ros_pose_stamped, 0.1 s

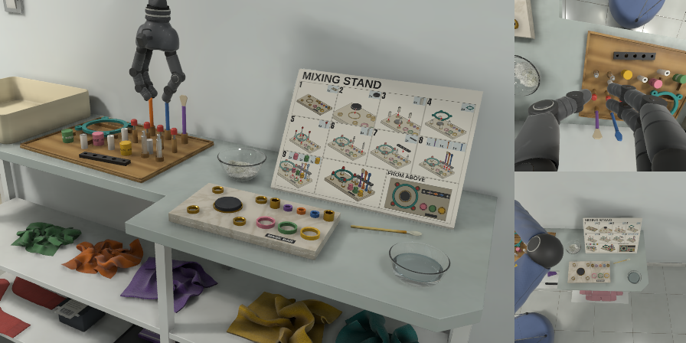R 778 -38 189, -3 4 -100, -44 90 5, 25, tips 0 -27 177, 15 21 178, -15 21 178. Base. Camera 134 -1137 518, 62 68 -40, 75 -66 3
pose: {position: {x: 0.7783, y: -0.0384, z: 0.1895}, orientation: {x: 0.224, y: -0.974, z: -0.026, w: 0.011}}
gripper: {position: 0.0253}
thumb: {thumb_x: 0.0000, thumb_y: -0.0267, thumb_z: 0.1768}
index: {index_x: 0.0152, index_y: 0.0210, index_z: 0.1781}
middle: {middle_x: -0.0152, middle_y: 0.0213, middle_z: 0.1780}
base: {forward: 0.0000, left: 0.0000, turn_left: 0.000}

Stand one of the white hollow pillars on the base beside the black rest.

pose: {position: {x: 0.7831, y: -0.0004, z: 0.1560}, orientation: {x: 0.215, y: -0.976, z: -0.031, w: 0.008}}
gripper: {position: 0.0217}
thumb: {thumb_x: 0.0000, thumb_y: -0.0233, thumb_z: 0.1771}
index: {index_x: 0.0152, index_y: 0.0214, index_z: 0.1782}
middle: {middle_x: -0.0152, middle_y: 0.0208, middle_z: 0.1779}
